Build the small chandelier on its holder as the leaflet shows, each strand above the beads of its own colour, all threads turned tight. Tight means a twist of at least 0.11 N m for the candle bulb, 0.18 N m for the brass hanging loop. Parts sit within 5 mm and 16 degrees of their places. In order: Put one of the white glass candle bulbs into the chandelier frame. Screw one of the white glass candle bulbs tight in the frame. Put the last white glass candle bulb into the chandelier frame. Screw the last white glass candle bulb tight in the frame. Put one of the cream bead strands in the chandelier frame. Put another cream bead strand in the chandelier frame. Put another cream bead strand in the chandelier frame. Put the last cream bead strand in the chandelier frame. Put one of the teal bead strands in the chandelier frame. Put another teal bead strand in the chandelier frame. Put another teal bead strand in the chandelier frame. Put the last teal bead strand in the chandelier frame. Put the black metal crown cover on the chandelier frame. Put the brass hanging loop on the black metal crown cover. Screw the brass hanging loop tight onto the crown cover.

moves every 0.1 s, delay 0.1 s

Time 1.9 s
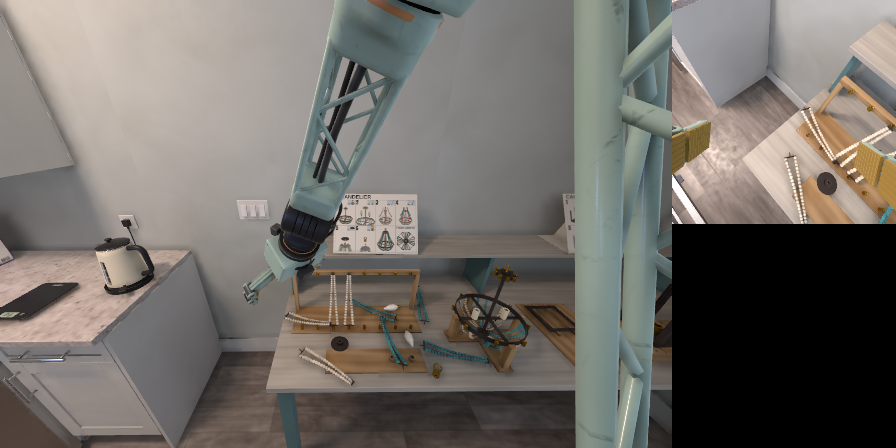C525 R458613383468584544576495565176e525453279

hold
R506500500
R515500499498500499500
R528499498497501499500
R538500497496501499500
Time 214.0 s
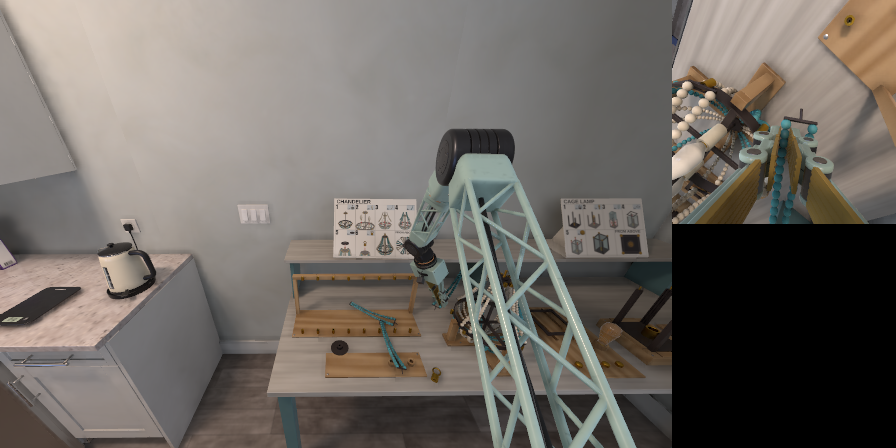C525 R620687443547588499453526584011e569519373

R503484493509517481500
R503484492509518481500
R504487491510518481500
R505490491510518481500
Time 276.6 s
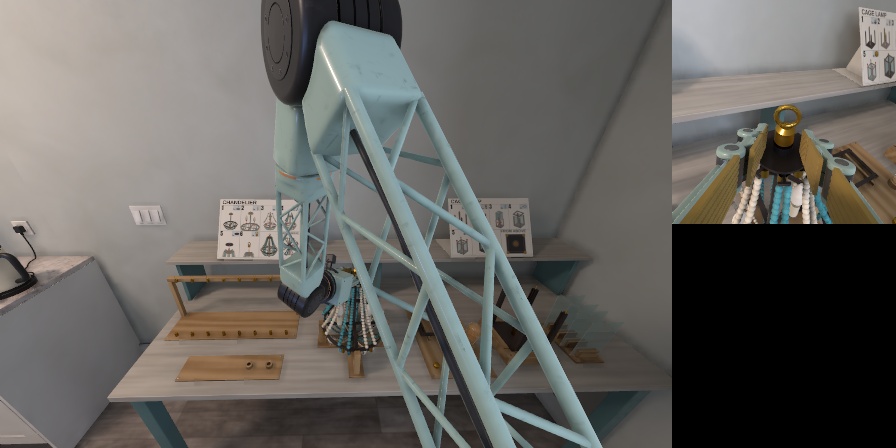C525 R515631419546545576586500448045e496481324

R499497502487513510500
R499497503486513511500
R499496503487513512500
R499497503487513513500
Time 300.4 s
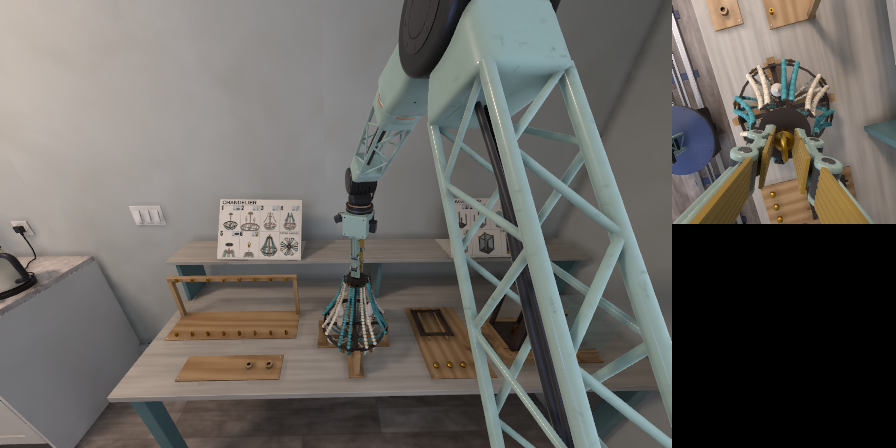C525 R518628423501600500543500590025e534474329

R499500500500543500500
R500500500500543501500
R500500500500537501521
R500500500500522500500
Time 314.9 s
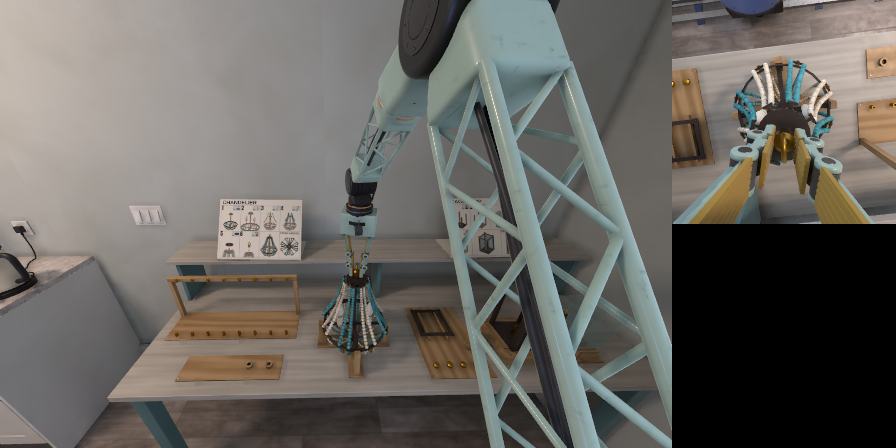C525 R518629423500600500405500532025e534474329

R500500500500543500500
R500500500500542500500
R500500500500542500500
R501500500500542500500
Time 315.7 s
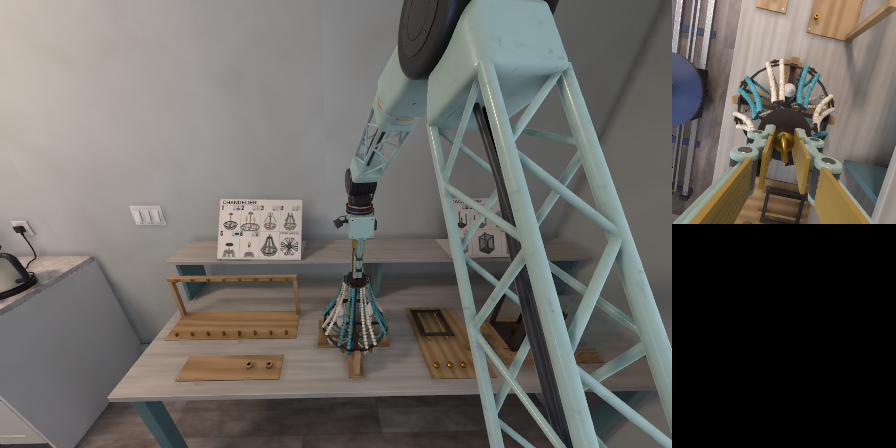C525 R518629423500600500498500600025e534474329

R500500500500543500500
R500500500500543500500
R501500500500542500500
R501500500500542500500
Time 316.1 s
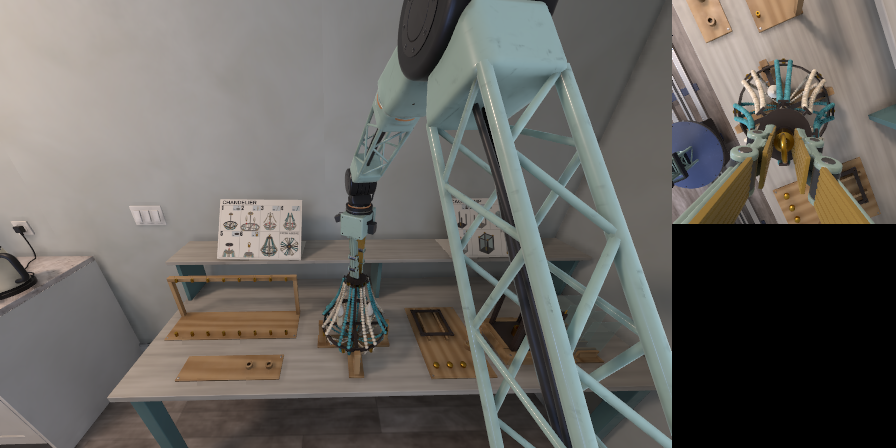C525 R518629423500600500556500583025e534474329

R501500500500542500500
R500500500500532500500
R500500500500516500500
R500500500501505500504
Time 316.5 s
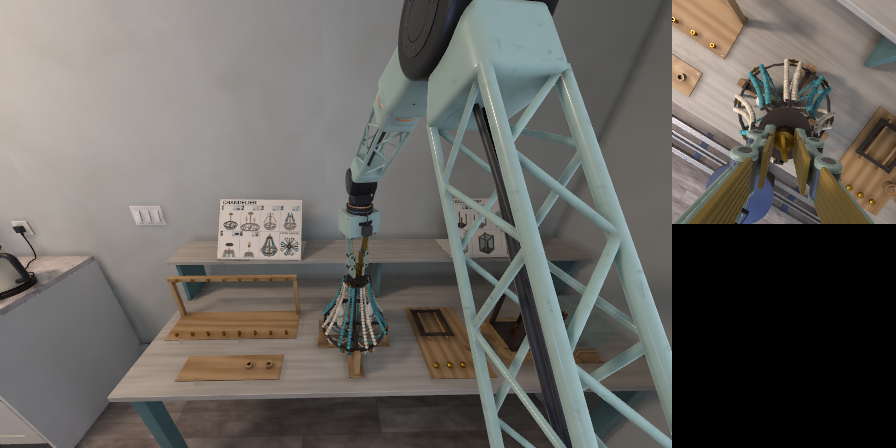C525 R518629423500600499591500541025e534474329

hold
hold
hold
hold
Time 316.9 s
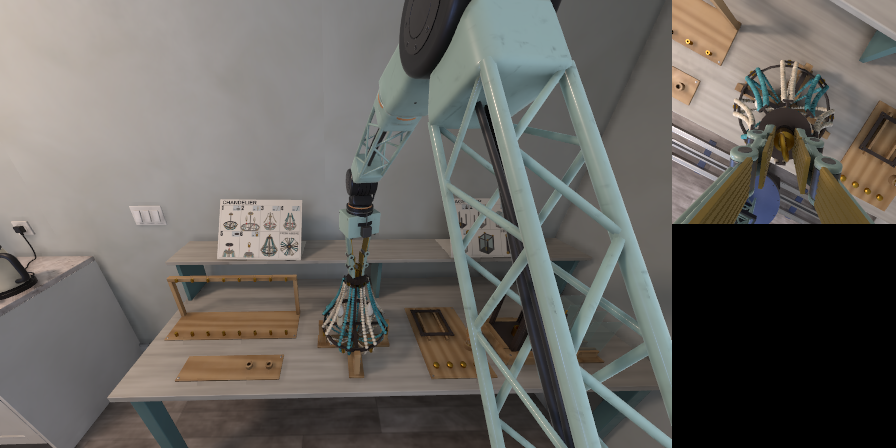C525 R518629423500600501593500537025e534474329

R500500500499500500525
hold
hold
hold
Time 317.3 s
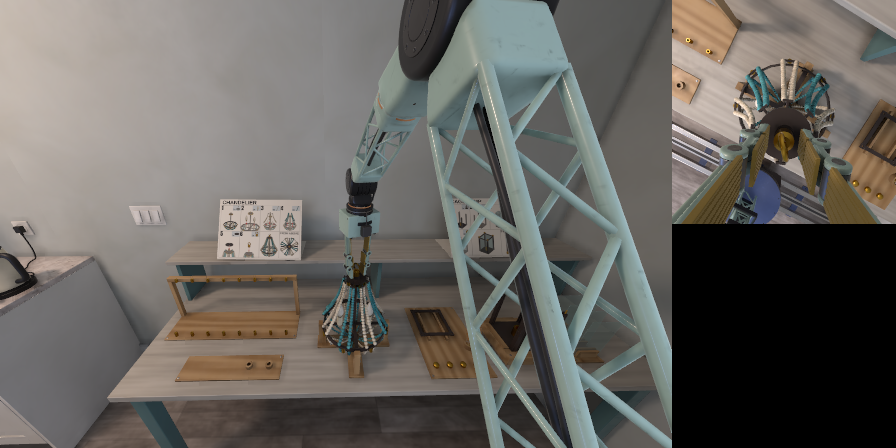C525 R518629423500600499593500537048e534474329

R500498500
R500490500
R500479500501500500530
R501467500
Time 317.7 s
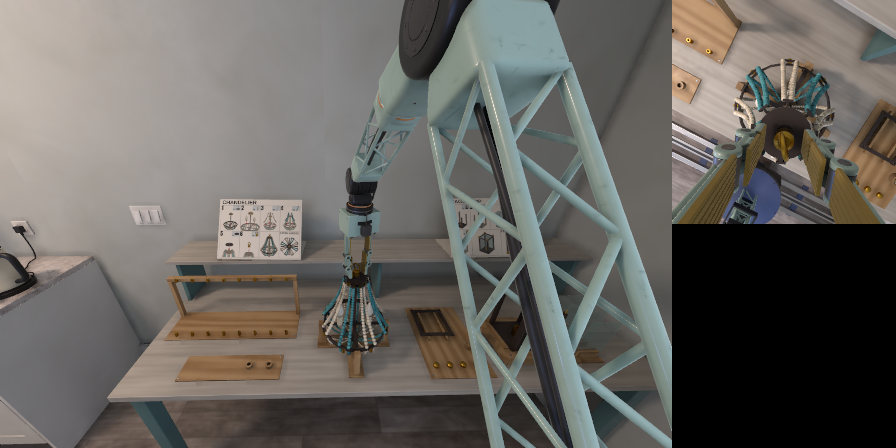C525 R518627423500600499593500537050e534474329

R505464496502500499500
R520476484507500499500
R535493470513499498500
R545505461518499498500
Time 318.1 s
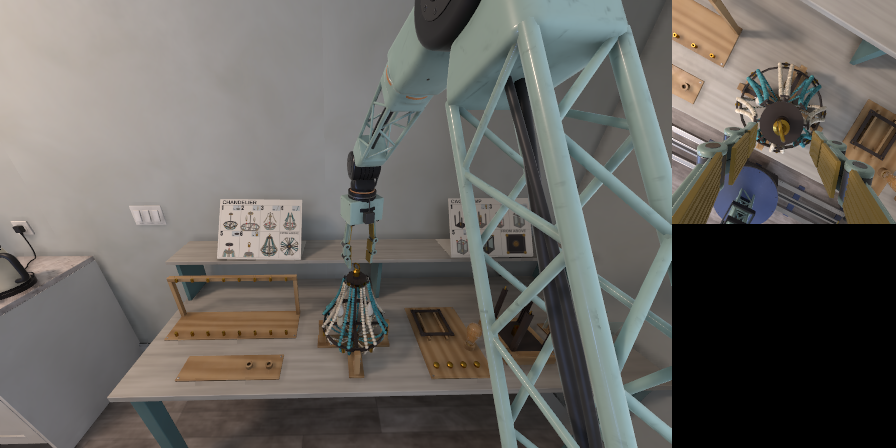C525 R521615420501600504593498537080e537467318

R545509458519499499500
R544509457518500499500
R542508459517500500500
R535508464515501500500
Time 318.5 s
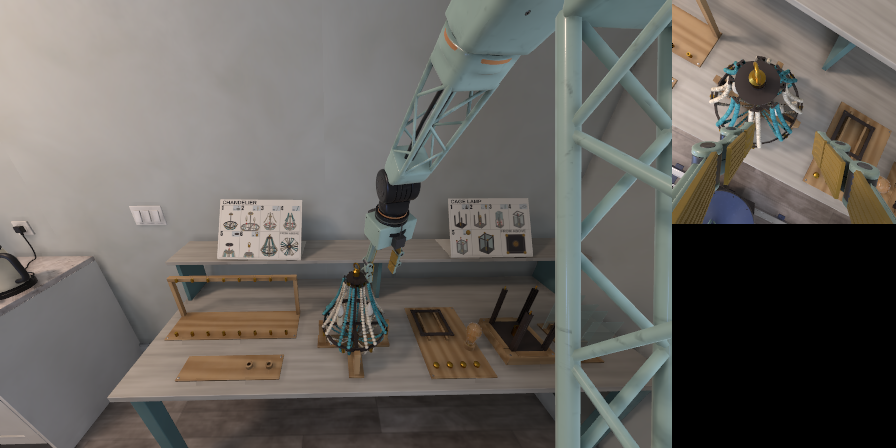C525 R539618404502595530592487536080e545456294

R530507469512501500500
R521505477508501500500
R515503484505501500500
R510500492
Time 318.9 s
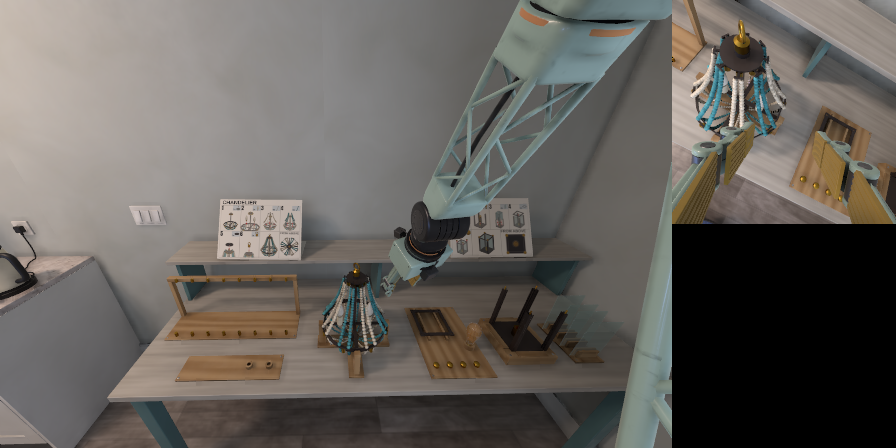C525 R551621391501587548593481532080e550451281

R507499498
hold
hold
R502499500
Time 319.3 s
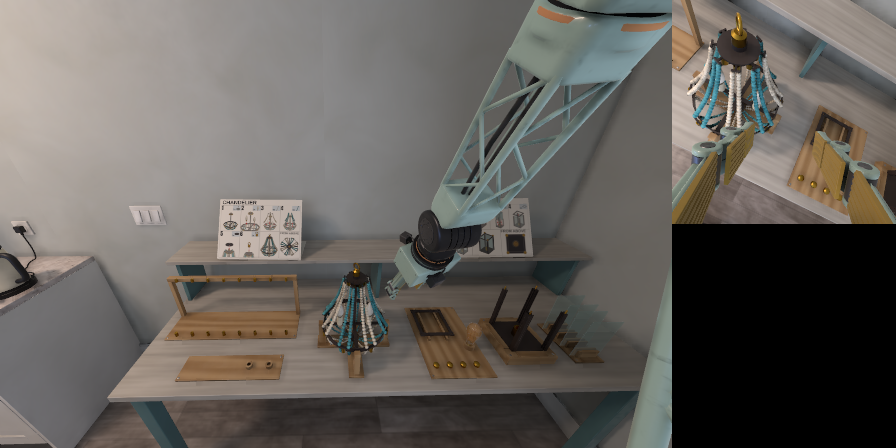C525 R553621389501587550593481532080e551451279

hold
hold
R502499500
hold
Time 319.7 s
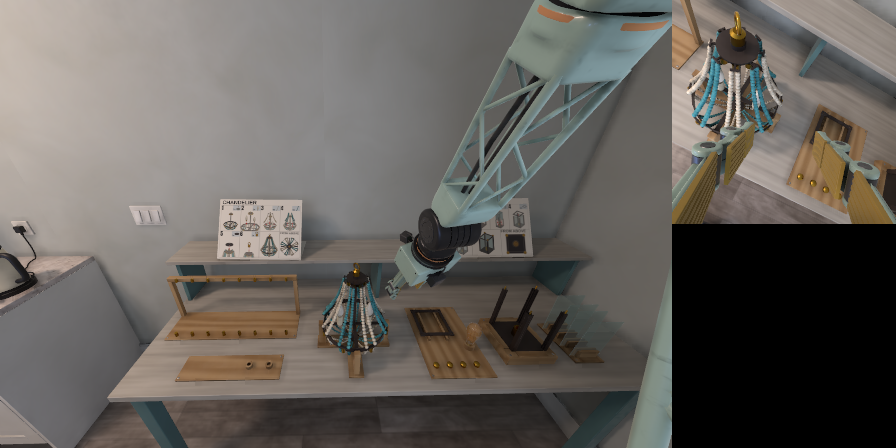C525 R554621389501587550593481532080e551451279

hold
hold
R500500500
hold
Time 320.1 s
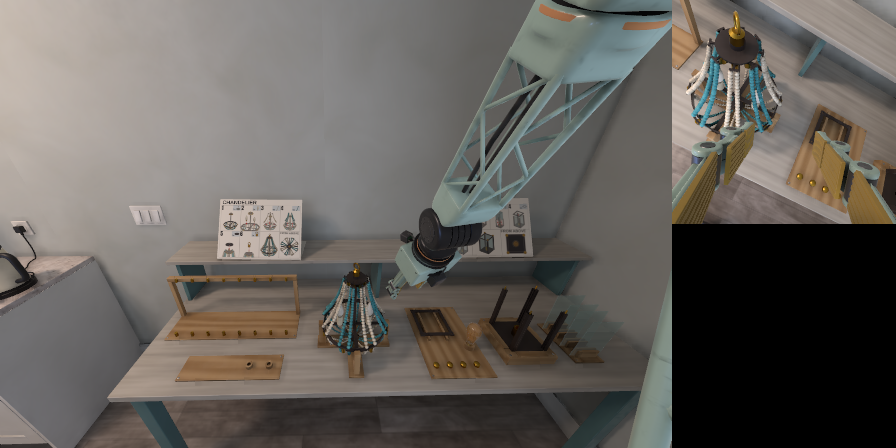C525 R554621389501587550593480532080e551451279

hold
hold
hold
hold
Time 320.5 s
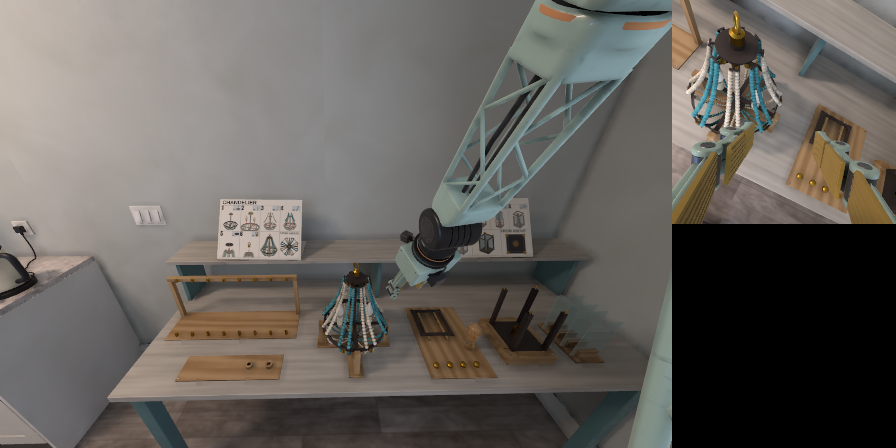C525 R554621389501587550593481532080e551451279

done
